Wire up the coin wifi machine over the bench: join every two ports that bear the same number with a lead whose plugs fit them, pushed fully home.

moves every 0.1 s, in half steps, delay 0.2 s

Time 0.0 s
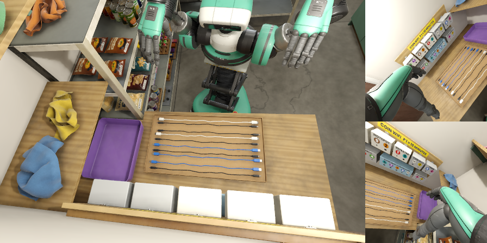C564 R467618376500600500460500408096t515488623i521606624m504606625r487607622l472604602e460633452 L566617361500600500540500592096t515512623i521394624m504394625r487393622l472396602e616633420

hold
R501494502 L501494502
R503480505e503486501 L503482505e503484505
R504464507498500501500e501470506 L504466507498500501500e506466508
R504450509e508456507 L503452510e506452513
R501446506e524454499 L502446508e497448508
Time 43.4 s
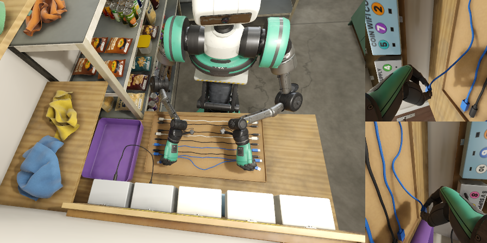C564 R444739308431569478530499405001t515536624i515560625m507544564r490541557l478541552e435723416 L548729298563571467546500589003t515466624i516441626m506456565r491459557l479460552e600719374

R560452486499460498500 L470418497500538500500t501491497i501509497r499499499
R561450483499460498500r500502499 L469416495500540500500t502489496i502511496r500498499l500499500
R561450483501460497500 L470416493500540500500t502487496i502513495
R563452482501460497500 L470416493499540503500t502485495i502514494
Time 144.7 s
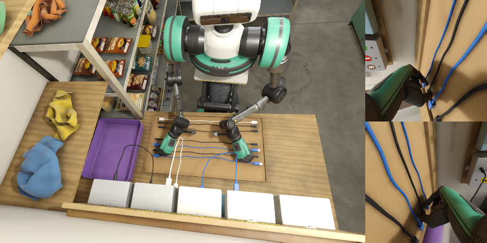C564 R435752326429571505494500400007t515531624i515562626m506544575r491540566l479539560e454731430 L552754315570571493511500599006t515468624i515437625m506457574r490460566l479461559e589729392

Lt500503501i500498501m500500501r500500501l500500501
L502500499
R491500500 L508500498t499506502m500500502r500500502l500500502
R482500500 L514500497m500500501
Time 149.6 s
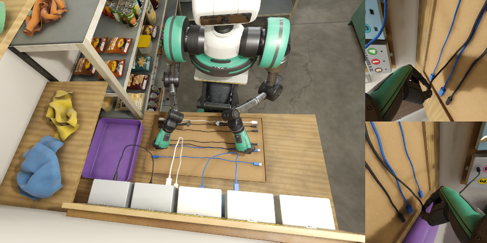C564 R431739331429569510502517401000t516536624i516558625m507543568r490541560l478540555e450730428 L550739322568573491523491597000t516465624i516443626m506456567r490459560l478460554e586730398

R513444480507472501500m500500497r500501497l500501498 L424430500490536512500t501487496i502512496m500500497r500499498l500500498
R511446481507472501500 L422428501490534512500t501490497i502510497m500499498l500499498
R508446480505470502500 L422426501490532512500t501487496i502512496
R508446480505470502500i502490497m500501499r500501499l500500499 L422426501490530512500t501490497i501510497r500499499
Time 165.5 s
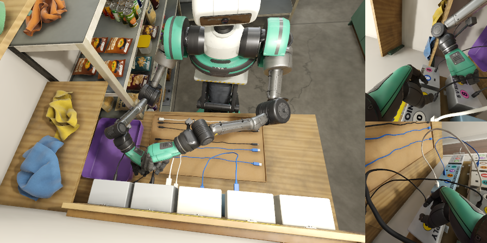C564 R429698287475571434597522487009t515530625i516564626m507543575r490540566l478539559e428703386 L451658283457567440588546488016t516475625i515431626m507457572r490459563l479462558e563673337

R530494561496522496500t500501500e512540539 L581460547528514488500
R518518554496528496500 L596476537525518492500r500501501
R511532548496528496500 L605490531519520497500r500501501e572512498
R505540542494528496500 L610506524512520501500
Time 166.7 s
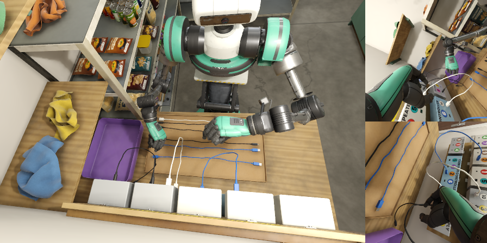C564 R436709317452568444582512444008t515531625i515564626m507543575r490540566l478539559e438725419 L505657306445578470583546468016t515475625i515431625m507456574r490460566l479461559e602685345

R485554519495518498500e536512556 L580580507482504500500
R484554517495520498500 L574586506480500496500
R483552515495520498500 L566592503480498492500
R482548509496522497500 L558596500480494487500
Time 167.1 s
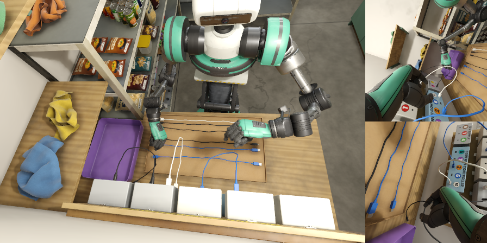C564 R433721322445566449573508432008t515531625i515564626m507543575r490540566l478539559e446729432 L523672308441572464580544458016t515475625i515431625m507456574r490460566l479461559e617696360

R479542504496524497500e524504522 L550598497479490484500
R480536496496524496500e510500511 L540598491478488478500
R479530490496526496500e498500501 L530596488480486474500
R479524486498526496500e495500489 L520590486481484471500
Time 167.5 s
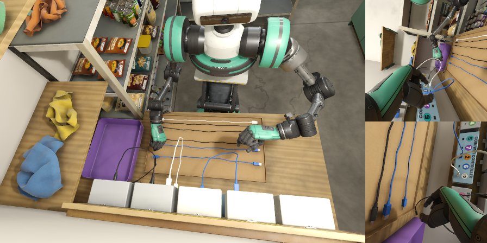C564 R429731325439566456561505421008t515531625i515564626m507543575r490540566l478539559e452730439 L536691308448570451584531456016t515475625i515431625m507456574r490460566l479461559e627700376

R480520483498524496500e492500484 L512586488484484472500
R486518485498518496500e491500487 L506570490488488477500
R490520489499510498500e493500490 L504552494492492484500
R490516485499504498500e494500487 L503528496
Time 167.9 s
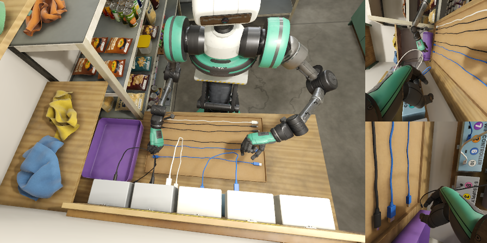C564 R424737322434567467546501411008t515531625i515564626m507543575r490540566l478539559e452730437 L542711305468571437592508463016t515475625i515431625m507456574r490460566l479461559e631700384

R487512478e492500479 L500510500499498498500
R480514461500500500500e488498463
R472520444
R468522435
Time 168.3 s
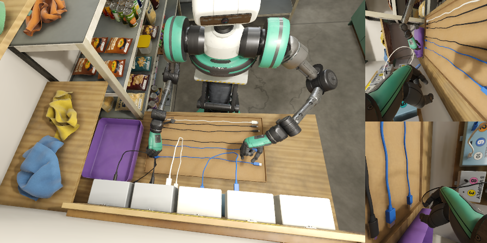C564 R422740319434568470541500409008t515531625i515564626m507543575r490540566l478539559e450730434 L543718304476570433594500466016t515475625i515431625m507456574r490460566l479461559e631700385

R467522434
R469516437
R472512443
R474508448
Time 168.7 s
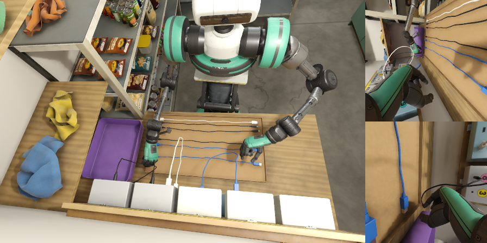C564 R416745306433568470541500409008t515531625i515564626m507543575r490540566l478539559e447729423 L543719304476570433594500466016t515475625i515431625m507456574r490460566l479461559e631700385

R473506451
R475504454
R479504457
R483502466
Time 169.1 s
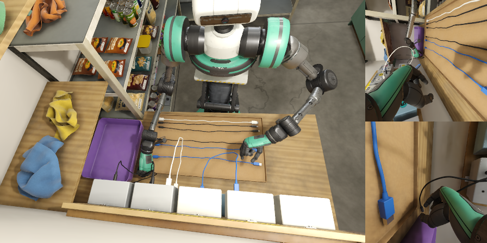C564 R410747294433568470541500409008t515531625i515564626m507543575r490540566l478539559e444726411 L543718304476570433594500466016t515475625i515431625m507456574r490460566l479461559e631700385

R488500477
R495500489
hold
hold
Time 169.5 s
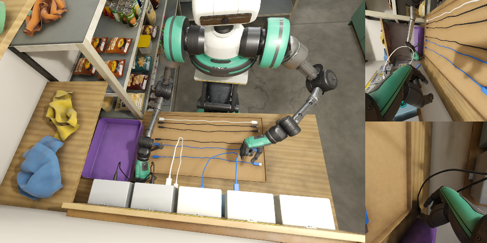C564 R406748287433568470541500409008t515531625i515564626m507543575r490540566l478539559e442723404 L543718304476570433594500466016t515475625i515431625m507456574r490460566l479461559e631700385

hold
hold
hold
hold
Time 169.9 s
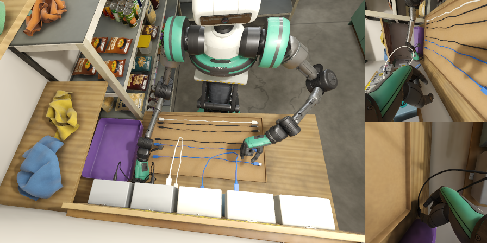C564 R406748286433568470541500409008t515531625i515564626m507543575r490540566l478539559e442723404 L543718304476570433594500466016t515475625i515431625m507456574r490460566l479461559e631700385

R499498503
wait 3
R488504490502516499500
R477510480501530497500
R478512478501534497500e517486454
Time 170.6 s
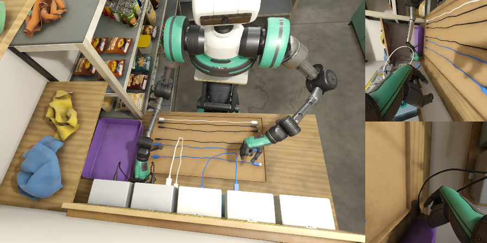C564 R406748287433568470541500409008t515531625i515564626m507543575r490540566l478539559e442723404 L543718304476570433594500466016t515475625i515431625m507456574r490460566l479461559e631700385

R482512482501532497500e504482462
R488510488499526498500e499484471
R492510493499516498500e499488480
R496512496500508500500
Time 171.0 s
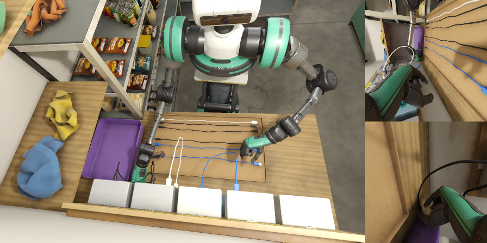C564 R401751283430570486520500402008t515531625i515564626m507543575r490540566l478539559e445720396 L543719304476571433594500466016t515475625i515431625m507456574r490460566l479461559e631700385

R497512499
hold
hold
R500500500
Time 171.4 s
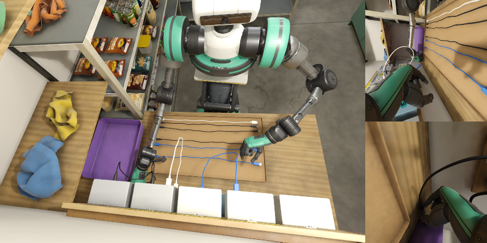C564 R400753282430571491512500401008t515531625i515564626m507543575r490540566l478539559e446718393 L543718304476570433594500466016t515475625i515431625m507456574r490460566l479461559e631700385

hold
Ri500499499
hold
hold
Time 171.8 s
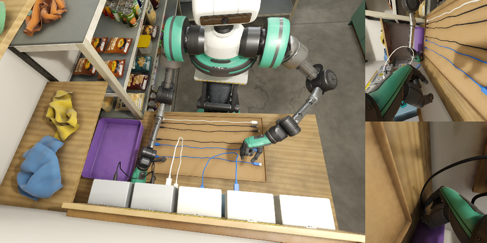C564 R400754282430571491512500401008t515531625i515564626m507543575r490540566l478539559e446718393 L543718304476570433594500466016t515475625i515431625m507456574r490460566l479461559e631700385

R499500498
R500500496t500503500i500498500
R500500496t500505500i500496501
R499502498t500505500
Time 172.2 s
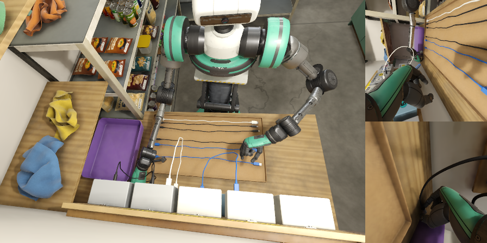C564 R400754282430571491512500401008t515531625i515563625m507543575r490540566l478539559e446718393 L543718304476570433594500466016t515475625i515431625m507456574r490460566l479461559e631700385

Rt500505500i501495500
R501504502t500505500i501493500e488498504
Rt500502499i500496499
Rt501506498i501492497m500500498r500501499
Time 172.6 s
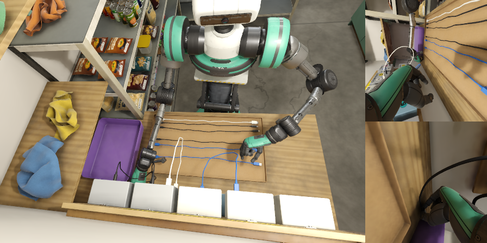C564 R400754281430571491512500401002t515535625i515560626m507543575r490540566l478539559e446718392 L543718304476570433594500466016t515475625i515431625m507456574r490460566l479461559e631700385

R498504501t501510496i502488495m500500497r500500497l501500497
Rm500500497
Rm500500497r500500497
R501500502m500500497r500500497l501501497
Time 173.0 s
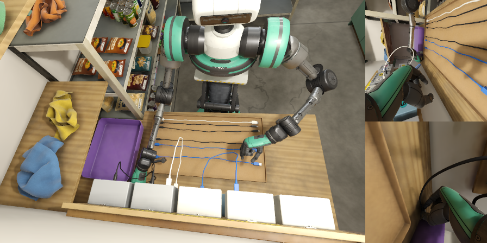C564 R400754281430570491512499401000t515536624i516558626m507543573r491540565l479539559e444718392 L543718304476570433594500466016t515475625i515431625m507456574r490460566l479461559e631700385

R505498502t502508498i502490497m500500497
R513490503t501507498i501491497m500500497r500500497
R519480502t501504499i501494498m500500497l500501498
R527474505r499501499l499501499
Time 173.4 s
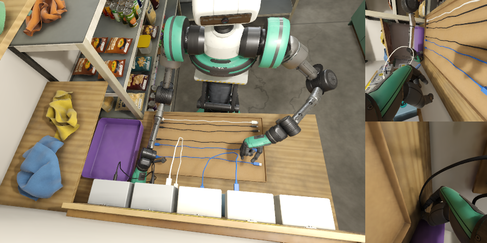C564 R400754282430571491512500401000t515537624i516558626m507544570r491540561l479540555e444718393 L543718304476570433594500466016t515475625i515431625m507456574r490460566l479461559e631700385

R531472509502502499500r499502500l499500500e500506509
R535474521504504500500i501495499l500500501e492506515
R535478534504508500500e499510521
R537484547507512501500m500500501r500500501e512516523
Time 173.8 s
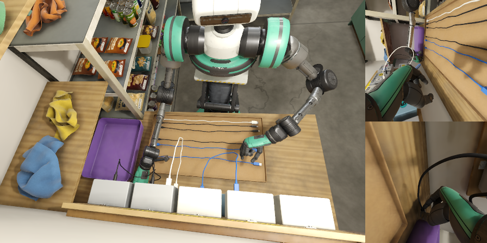C564 R406749283430571492512500401000t515536624i516558626m507544567r490541559l478541553e445719394 L543718304476570433594500466016t515475625i515431625m507456574r490460566l479461559e631700385

R539486556509516500500
R539486561511518499500t501506498i501494498e514516524
R537486562512518501500t501507498i501493498r500500499e498510523
R536490560512516501500t501508498i501492497m500500499e497508521
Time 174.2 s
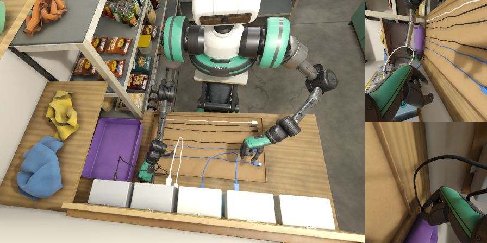C564 R413745292429571500504505400000t515536624i516558626m507544567r490542560l479541554e446722399 L543719304476570433594500466016t515475625i515431625m507456574r490460566l479461559e631700385

R536494558509514500500i501491497m500501498r500501498l500500499
R535498552506512499500
R534504546504508500500m500500498r500501498l500501499
R531508540l500501499
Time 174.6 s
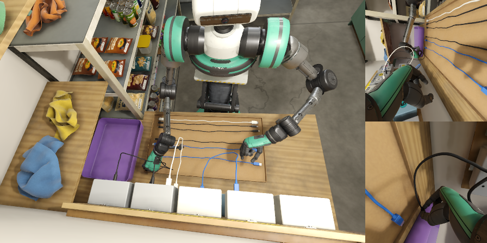C564 R421743306430570513494512401000t515536624i516558626m507544567r490542559l478541554e447725405 L543718304476570433594500466016t515475625i515431625m507456574r490460566l479461559e631700385

R529510535
R520508526t500506498i501494498
R512506516t500505499i501495499m500500501r500499501l501499501
R508502507m500500502r500499502
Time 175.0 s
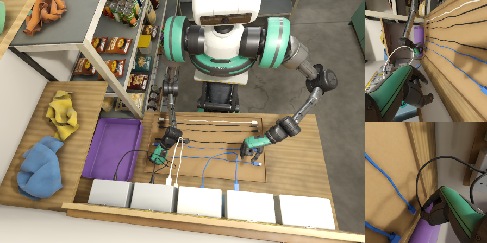C564 R428745315431570516490513401000t515536625i516557626m507544565r490543558l478541552e450727411 L543718304476570433594500466016t515475625i515431625m507456574r490460566l479461559e631700385

Rl501499502
R500500500m500500502
hold
hold
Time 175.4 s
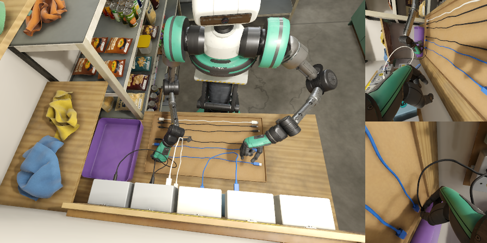C564 R430745317431570516490513401000t515536625i516558626m507544567r490542559l479540554e450728413 L543718304476570433594500466016t515475625i515431625m507456574r490460566l479461559e631700385

hold
R498506496502492499500
R496514493502484499500
R497516495500486500500
R497514499r500500501l500500501
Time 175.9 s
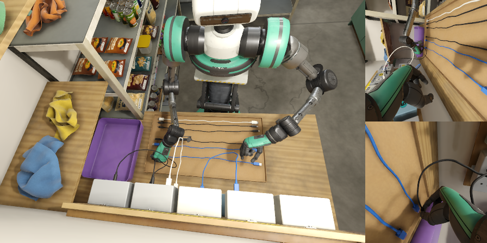C564 R430746316430570516492514401000t515536625i516558626m507544568r490542560l479540554e450728413 L543718304476570433594500466016t515475625i515431625m507456574r490460566l479461559e631700385

R500510500t500504499i500495499m500500501
R500508500i500496499r500499502
R503506501m499500502l500500501
R501506502t501503499
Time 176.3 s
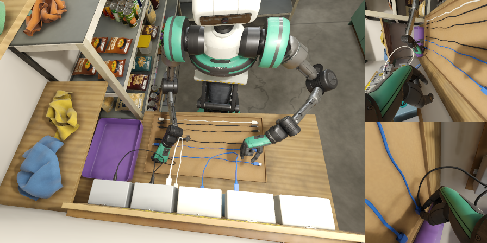C564 R429749316429570511498514401000t515536625i516558626m507544568r490542561l479540555e448728415 L543718304476570433594500466016t515475625i515431625m507456574r490460566l479461559e631700385

R500506500
R500508500r500500501l501499501
Rm500500501
hold
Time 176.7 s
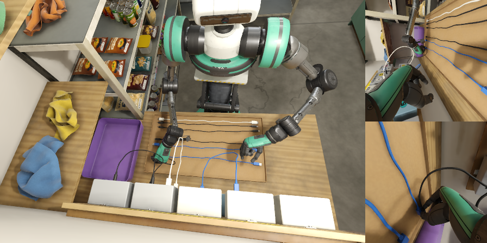C564 R429750316429570511498514401001t514535625i516558626m506544570r490541562l478540556e449728415 L543718304476570433594500466016t515475625i515431625m507456574r490460566l479461559e631700385

hold
hold
hold
R500494500t503507498i501496498
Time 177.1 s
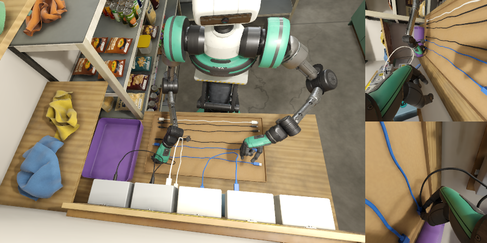C564 R429750316429570511498514401002t514534625i516558626m506544571r490541563l479539557e449728415 L543718304476570433594500466016t515475625i515431625m507456574r490460566l479461559e631700385

R500484504t504512497i502492497m500500499r500500499
R500476518491494500500t503514496i502489496m500500497r500500497l500501498
R502476535484488499500t501509498i501492498
R503480556482486500500t500507498m500500497r500500497l500501498
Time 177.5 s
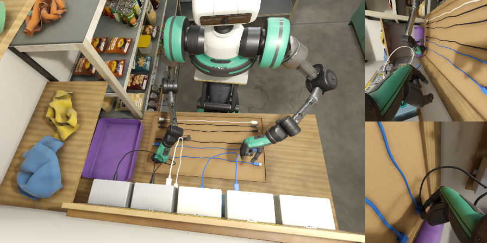C564 R429748316430570510499513401000t516536625i516558626m506544570r490541563l479539557e449728415 L543719304476570433594500466016t515475625i515431625m507456574r490460566l479461559e631700385

R505480569482486500500i501492498m500500497r500501498l500501498
R508464561491490500500i501492497
R510444542500492500500t501509497i501491497r500501499
R515428513509488505500t501511496i501490496m500500498r499501498l500500498
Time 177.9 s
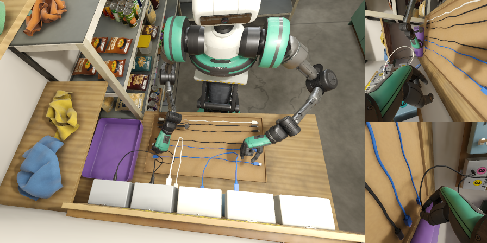C564 R430744328430571494509501400000t516536625i516558626m506544566r490541559l478541554e444728432 L543718304476570433594500466016t515475625i515431625m507456574r490460566l479461559e631700385

R522420491514482506500t502512496i502489496l500501498
R525416479517476507500t501513496i502487496m500501498r500501498
R528418475519470506500t501509497i501491497
R527420473517466507500t501507498i501493498
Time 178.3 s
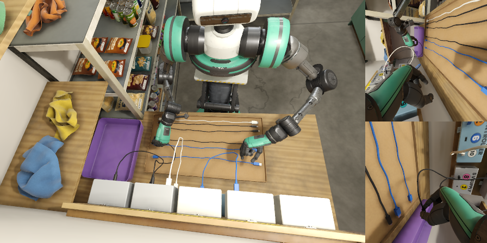C564 R434728330428569491520507402000t516536624i516558626m506544564r490542557l478542552e441727432 L543718304476570433594500466016t515475625i515431625m507456574r490460566l479461559e631700385

R523424475515464504500i501492498m500499501r500500501l501499501
R519428475512464501500t501509497i502491497
R516430474511464499500t501510497i502489497r499500500
R512434474508462498500t501512497i502488496m500500499l500501499
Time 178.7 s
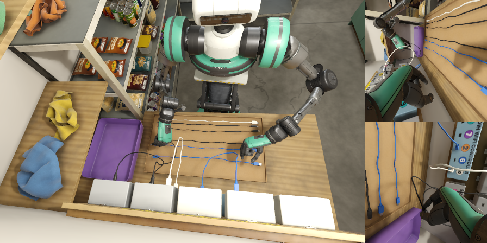C564 R440712324429567480543520412001t516536624i516558626m506545564r490543557l478541552e437724416 L543718304476570433594500466016t515475625i515431625m507456574r490460566l479461559e631700385

R507440474507462496500t501513496i502487496r500501499
R503446474505462497500t501514495i502486495r500501499
R500452473505462497500m500501499
R497458475504462498500r500500499
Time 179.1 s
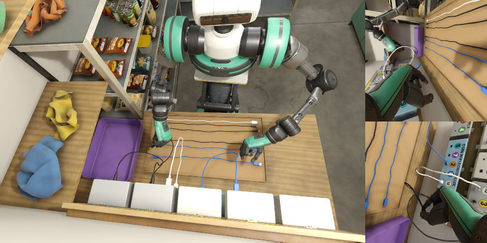C564 R442698318437569466565524428000t516536625i516558626m506544564r490543557l478542551e434718403 L543718304476570433594500466016t515475625i515431625m507456574r490460566l479461559e631700385

R494466474501462497500
R491474473499462498500
R488480472497460499500
R487486473496460500500
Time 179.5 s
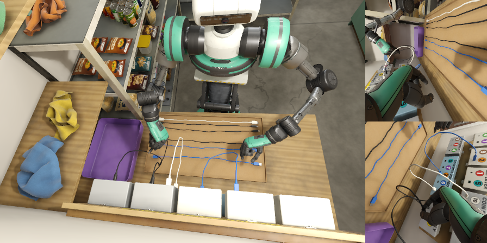C564 R442690312449571451583525450000t515536624i516558626m506545563r490543556l478542551e431713395 L543718304476570433594500466016t515475625i515431625m507456574r490460566l479461559e631700385

R482492473496462500500
R476504465495462498500t502512496i502488495
R467516456495464498500t502513496i502487495e496488488
R456536444496476500500t502512497i502488496
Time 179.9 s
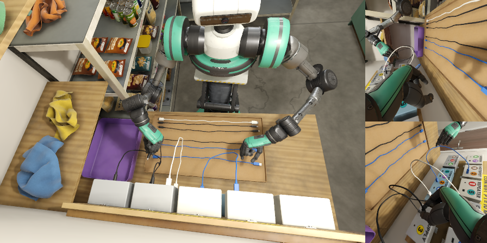C564 R440688305466569437594524475000t515536624i516558626m506545563r490543556l478542551e429709393 L543718304476570433594500466016t515475625i515431625m507456574r490460566l479461559e631700385

R447554435498486501500t501511497i501489497
R448560436t501509497i501491497
R453554445t501511496i501489496
R464542460t501512496i502487496
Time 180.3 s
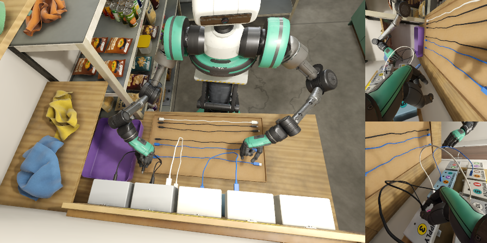C564 R430696292477568430597523490000t516536625i516558626m506545563r490543556l478542551e428706390 L543718304476570433594500466016t515475625i515431625m507456574r490460566l479461559e631700385

R477528471t501514495i502487495
R488514486i502486495
Rt501510497i501490497
Rt501506498i501493498
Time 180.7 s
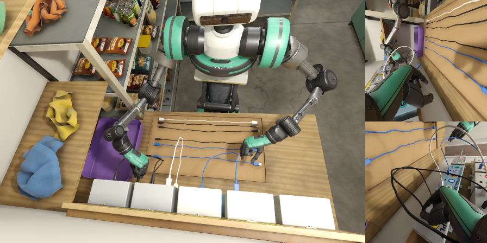C564 R424704284477568430597523490000t515536624i516558626m506545563r490543556l478542551e427704387 L543718304476570433594500466016t515475625i515431625m507456574r490460566l479461559e631700385

Rm500499502r500499501l501499501
Rr500499502
Rt501507498m500499502l500499502
hold
hold
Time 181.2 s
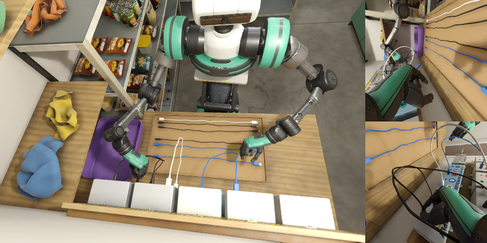C564 R423704284476568430597523490001t515535624i516558626m506544564r490542557l479541552e427704387 L543718304476570433594500466016t515475625i515431625m507456574r490460566l479461559e631700385

R498500496504494498500
R496500493508488498500
R495498489508488498500
R496498491506492499500
hold
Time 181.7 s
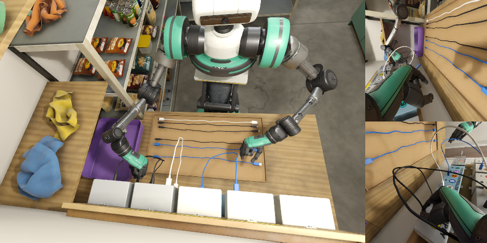C564 R423704283480570431597523494001t515535624i516558626m506544565r490542558l478541553e427702385 L543718304476570433594500466016t515475625i515431625m507456574r490460566l479461559e631700385

hold
hold
hold
R501500497502504499500
